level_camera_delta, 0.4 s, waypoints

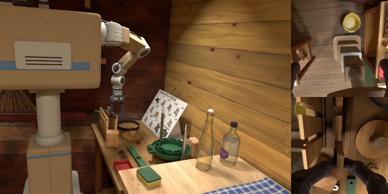R -157 511 1415, -1 100 0, 94 1 35, 3, tips 0 -10 146, 0 10 147. L -658 -18 1306, 0 100 0, 94 0 33, 126, tips 0 75 146, 0 -74 147. Base. Camera 1476, 2 25 97, 100 -6 0

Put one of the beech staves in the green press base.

R546449470500554500497t500521489i500469481 L500500500500500500500 B500500500
